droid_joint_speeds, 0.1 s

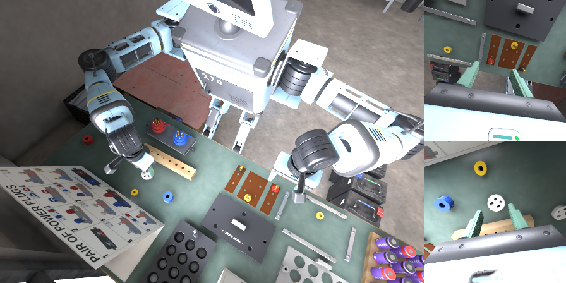R joints 113 23 -94 87 89 -86 65, 535 -88 57, -1 0 -100, -1 -100 0, 56. L joints 124 78 -84 126 -79 100 -130, 378 361 174, -1 -1 -100, 1 -100 1, 68. Torso joints 420. Base. Camera 686 270 754, -47 -25 -85, -51 86 3

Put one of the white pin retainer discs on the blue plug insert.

[-0.06, -0.03, -0.01, -0.05, -0.03, 0.05, -0.04, 0.47, 0.00, 0.01, 0.00, -0.01, 0.00, 0.00, -0.01, 0.38, 0.000, 0.000, 0.000, 0.00]
